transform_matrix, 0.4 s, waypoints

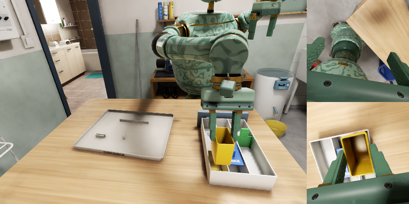R 649 -464 146, 21 -15 -97, -57 -82 0, 40. L 412 -27 333, 0 0 -100, 0 -100 0, 110. Base. Camera 877 -757 424, -81 37 -45, 45 89 -7
right matrix: 0.790 -0.575 0.211 0.649 -0.556 -0.818 -0.147 -0.464 0.258 -0.001 -0.966 0.146; gripper: 0.040
left matrix: 1.000 0.001 -0.001 0.412 0.001 -1.000 0.001 -0.027 -0.001 -0.001 -1.000 0.333; gripper: 0.110
base: 0.000 0.000 0.000

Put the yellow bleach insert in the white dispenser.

right matrix: 0.780 -0.590 0.207 0.650 -0.570 -0.807 -0.151 -0.464 0.257 0.000 -0.966 0.135; gripper: 0.031
left matrix: 1.000 0.001 0.000 0.411 0.001 -1.000 0.000 -0.027 0.000 0.000 -1.000 0.333
